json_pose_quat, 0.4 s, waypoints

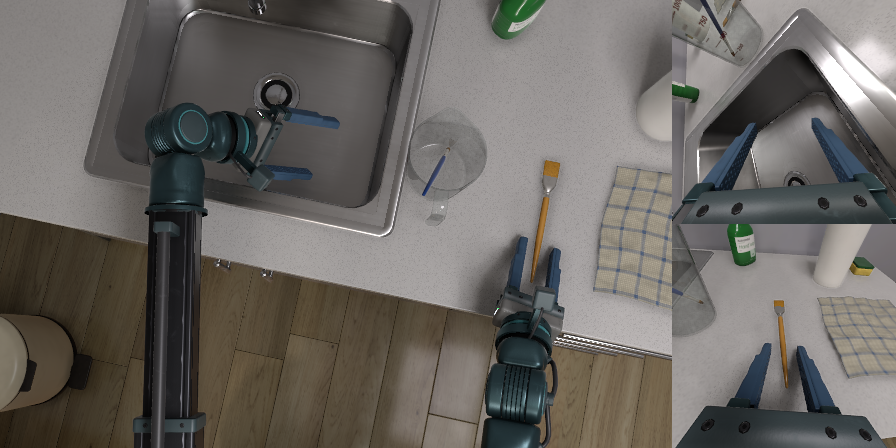R 676 -373 792, 74 -36 -57, -44 -90 0, 36. L 863 -79 759, 1 -71 -70, -66 52 -54, 80. Camera 588 -87 1869, 14 -1 -99, -10 -99 -1
{"right": {"position": [0.676, -0.373, 0.792], "rotation": [0.104, 0.864, -0.198, 0.452], "gripper": 0.036}, "left": {"position": [0.863, -0.079, 0.759], "rotation": [0.132, 0.330, -0.862, 0.361], "gripper": 0.080}}

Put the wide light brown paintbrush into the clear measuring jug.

{"right": {"position": [0.675, -0.373, 0.786], "rotation": [0.103, 0.871, -0.199, 0.438]}, "left": {"position": [0.863, -0.079, 0.760]}}
